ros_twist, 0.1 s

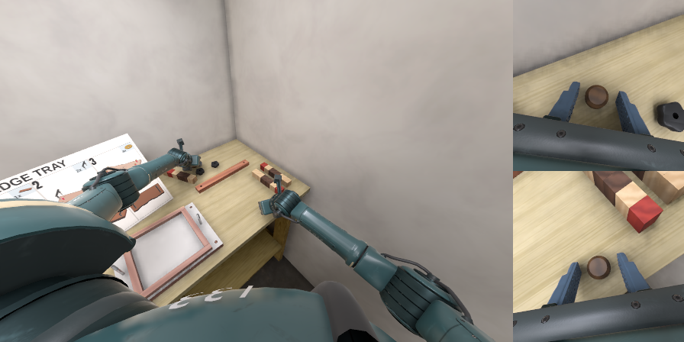R 523 147 18, 46 40 -79, 65 -76 0, 54. L 626 593 20, 62 31 -72, 42 -91 -2, 54. Base. Camera 107 32 576, 70 28 -66, 38 -93 0

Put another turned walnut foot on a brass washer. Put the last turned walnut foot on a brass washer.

right_twist: {linear: {x: 0.000, y: 0.000, z: 0.000}, angular: {x: 0.00, y: 0.00, z: 0.00}}
right_gripper: {position: 0.027}
left_twist: {linear: {x: -0.003, y: 0.007, z: -0.002}, angular: {x: 0.00, y: 0.00, z: 0.00}}
left_gripper: {position: 0.027}
cmd_vel: {linear: {x: 0.000, y: 0.000}, angular: {z: 0.00}}
